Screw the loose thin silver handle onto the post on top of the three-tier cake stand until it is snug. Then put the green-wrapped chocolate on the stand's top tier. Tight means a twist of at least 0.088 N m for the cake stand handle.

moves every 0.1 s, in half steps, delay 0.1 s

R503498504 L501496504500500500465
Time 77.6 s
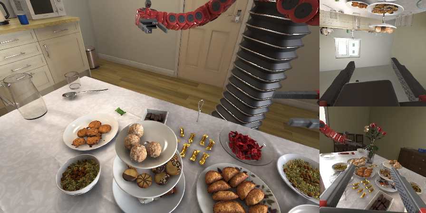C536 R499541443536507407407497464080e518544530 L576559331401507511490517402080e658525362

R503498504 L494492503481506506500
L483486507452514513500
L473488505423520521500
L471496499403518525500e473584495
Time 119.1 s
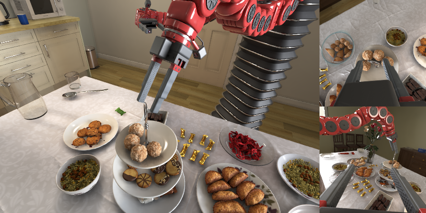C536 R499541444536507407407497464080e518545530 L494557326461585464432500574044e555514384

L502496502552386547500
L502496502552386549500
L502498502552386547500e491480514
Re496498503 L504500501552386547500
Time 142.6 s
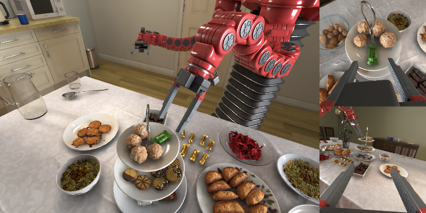C536 R475580484502507400400497498080e522585558 L510576335457583464439502579070e576542381

L559458543e490516553
L533484524502500500500e484512532
R502500500
hold
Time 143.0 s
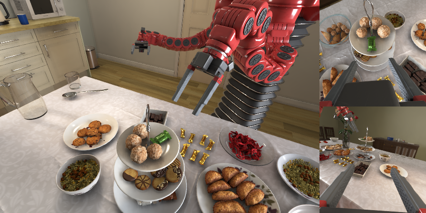C536 R475580485502507400400497498080e522585558 L519568342454582465439501579070e577545391

L504500501502498500500
L502498502
hold
hold
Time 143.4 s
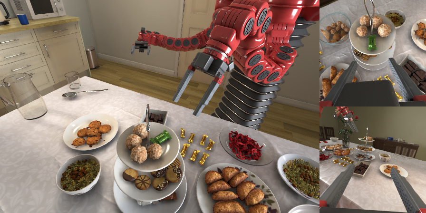C536 R475580485502507400400497498080e522585557 L519569342455582465439500579070e577545391

R502498500
hold
hold
L504498499
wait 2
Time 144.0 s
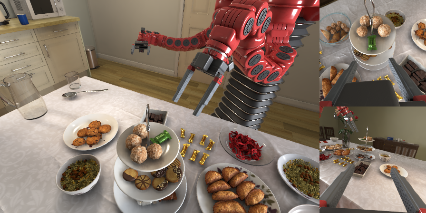C536 R475580485502507400400497498080e522585558 L519569342455582465439500579070e577545391

hold
hold
hold
hold
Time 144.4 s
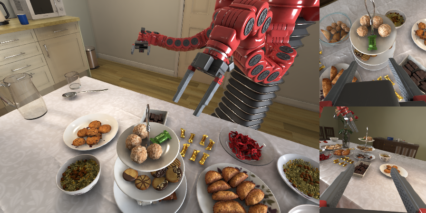C536 R475580485502507400400497498080e522585558 L519569342455582465439500579070e577545391

hold
hold
hold
